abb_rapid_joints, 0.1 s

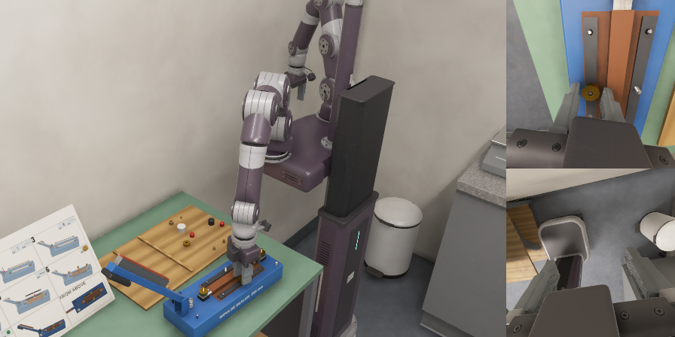R joints 20 16 -5 143 0 26 -20, 303 -279 253, 0 0 -100, 0 -100 0, 94. L joints 117 28 46 85 0 21 -42, -105 517 89, 0 -1 -100, 97 -26 0, 30. Torso joints 779. Base. Camera -810 1410 1127, 52 -68 -51, -77 -63 5
T_ROB_R: MoveAbsJ [20.4,16.4,-5.2,142.7,0.0,26.2,-20.5], vmax, fine, tool0;
T_ROB_R: g_MoveTo 94.0;
T_ROB_L: MoveAbsJ [116.7,28.4,45.6,85.0,-0.1,21.4,-41.6], vmax, fine, tool0;
T_ROB_L: g_MoveTo 30.4;
Set_torso [778.8];
Set_base [0.0,0.0,0.0];

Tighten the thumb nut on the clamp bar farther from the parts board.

T_ROB_L: MoveAbsJ [116.6,28.6,45.3,84.9,-0.5,21.5,-65.2], vmax, fine, tool0;
Set_base [0.1,0.0,0.0];
